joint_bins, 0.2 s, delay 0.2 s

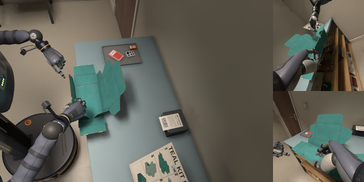R joints -5 44 -26 138 44 -48 47, 349 -59 981, -11 68 -72, 97 25 8, 18, tips 16 33 122, 21 64 124, 4 68 125, -12 69 122, -28 71 109. L joints -41 25 15 132 76 -57 -69, 292 207 893, 29 -23 -93, -46 82 -34, 0, tips 33 -78 95, 28 -110 121, 6 -40 64, -10 -38 59, -22 -38 55. Torso joints 778. Camera 429 -511 1873, 24 45 -86, 96 -25 14

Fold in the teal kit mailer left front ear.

120 109 120 115 108 134 132 75 128 128 128 128 128 128 128 128 128 128 128 128 128 128 128 129 128 127 128 127 128 128 0 128 128 128 128 128 128 128 128 128 128 128 128 128 128 128 128
